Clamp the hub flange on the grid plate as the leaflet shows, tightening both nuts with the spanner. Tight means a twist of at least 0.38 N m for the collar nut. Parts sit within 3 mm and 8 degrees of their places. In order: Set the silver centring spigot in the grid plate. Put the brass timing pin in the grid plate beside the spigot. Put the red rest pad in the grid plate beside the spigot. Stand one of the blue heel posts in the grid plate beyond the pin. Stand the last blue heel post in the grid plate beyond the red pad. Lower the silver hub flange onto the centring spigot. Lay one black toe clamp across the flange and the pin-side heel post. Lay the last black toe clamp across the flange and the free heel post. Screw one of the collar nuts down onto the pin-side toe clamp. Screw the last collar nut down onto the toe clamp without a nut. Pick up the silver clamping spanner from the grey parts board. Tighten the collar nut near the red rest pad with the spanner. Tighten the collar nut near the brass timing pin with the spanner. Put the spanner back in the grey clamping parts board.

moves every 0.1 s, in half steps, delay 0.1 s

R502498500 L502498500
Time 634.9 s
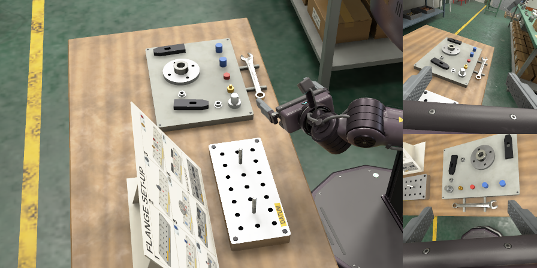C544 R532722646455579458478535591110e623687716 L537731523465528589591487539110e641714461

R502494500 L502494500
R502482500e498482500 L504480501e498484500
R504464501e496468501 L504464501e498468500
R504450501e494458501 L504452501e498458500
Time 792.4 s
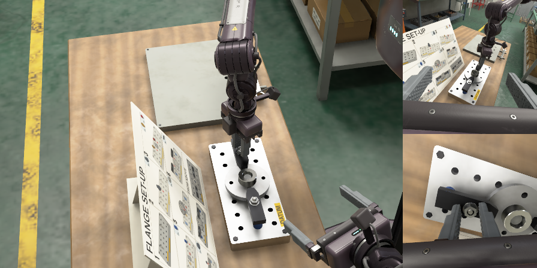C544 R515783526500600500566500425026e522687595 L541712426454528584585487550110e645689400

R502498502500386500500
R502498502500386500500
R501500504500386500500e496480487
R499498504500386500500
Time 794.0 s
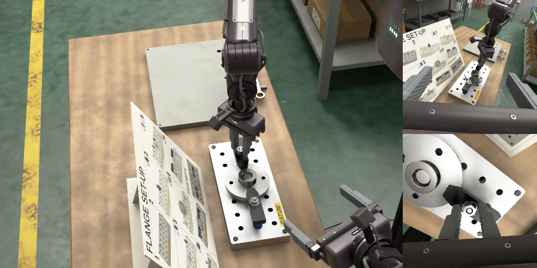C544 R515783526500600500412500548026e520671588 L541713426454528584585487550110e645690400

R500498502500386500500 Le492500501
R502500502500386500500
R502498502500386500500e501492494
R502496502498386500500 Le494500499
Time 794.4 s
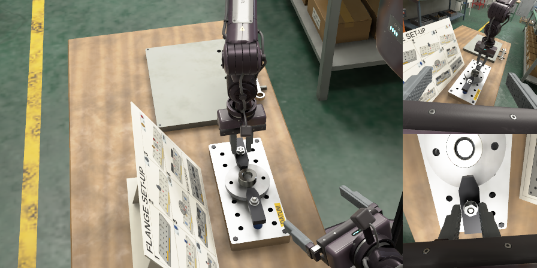C544 R515783526500600500407500464026e520669586 L541712426454528584585487551110e645690400

R501500504500394500474
R500498502500434500500
hold
R502498502500496500500
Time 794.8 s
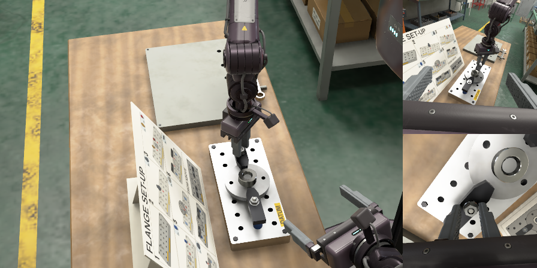C544 R515783526500600500445500417026e520666584 L541712426454528584585487550110e645689400

hold
hold
R503500505500510500500
R503500505500550500500
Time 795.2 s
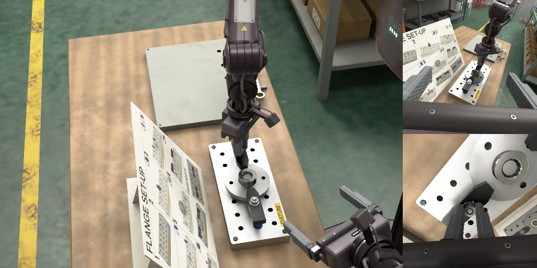C544 R515782526500600500445500417016e520666584 L541712426454528584585487550110e645689400

R503500505500592500500
R503500505500612500500
R503500505500616500500
R503500505500616500500
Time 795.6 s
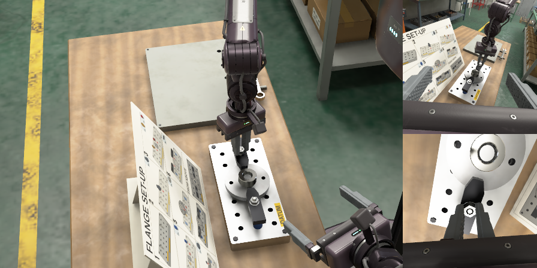C544 R515783526500600500409500459016e520670587 L541712426454528584585487550110e645689400

R503500505500616500500
R503500505500616500500
R503500505500616500500e501524506
R503500505500616500500
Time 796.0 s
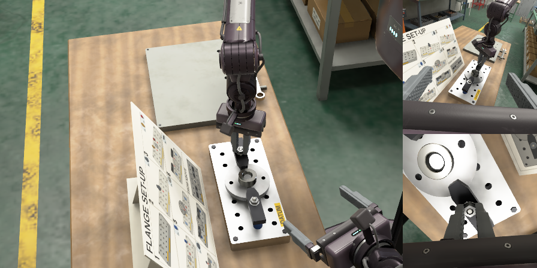C544 R515783526500600500415500553016e520677591 L541712426454528584585487550110e645689400

R503500505500616500500
R503500505500616500500
R503500505500616500500
R503500505500616500500e502518500
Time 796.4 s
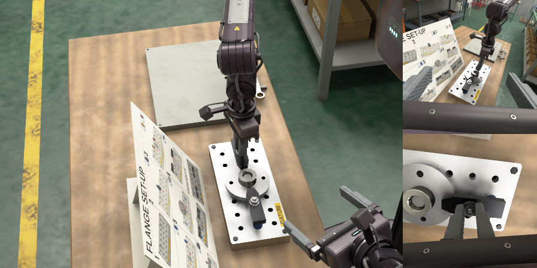C544 R515783526500600500476500597016e521682593 L541712426454528584585487550110e645689400

R503500505502616500500
R503500505502616500500
R503500505500616500500
R503500505500616500500
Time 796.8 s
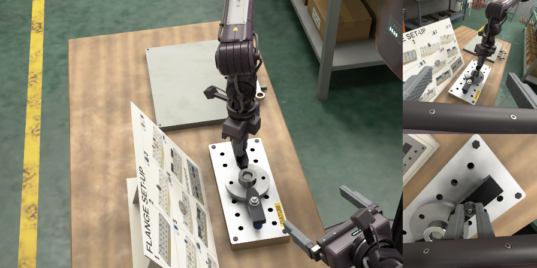C544 R514783526500600500567500574016e522687595 L541712426454528584585487550110e645689400

R503500505500616500500e499502494
R503500505500616500500
R503500505500616500500e499500494
R503500505500616500500e497494491
